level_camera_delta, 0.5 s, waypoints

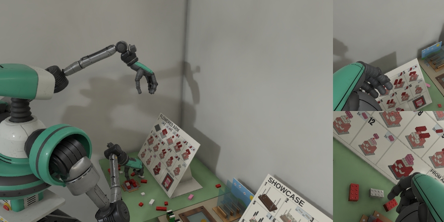R -135 839 1136, 5 100 5, 87 -7 50, 37, tips 16 11 124, 15 83 125, 6 44 74, -10 40 66, -22 39 60. L -80 379 1146, 5 94 -35, -91 -10 -40, 45, tips 15 -17 124, 21 -77 125, 4 -77 125, -13 -77 122, -28 -80 109. Base. Camera 878, 1 38 92, 100 -3 0

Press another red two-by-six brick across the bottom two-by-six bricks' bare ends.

R500481498502500499501t499501500i500500500m500500500r500500499l500500500 L501500500500500500501t500500500i500500500m500500500l500500500 B500500500
